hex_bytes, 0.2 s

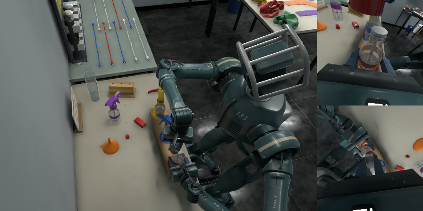R 107 867 487, 0 100 0, -100 0 9, 20. L 129 1010 510, -25 37 89, 96 1 26, 55. Base. Camera 1087, 3 78 63, 100 -4 0

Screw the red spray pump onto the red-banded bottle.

800800800800800800FFF8008008008008008008C4800800800
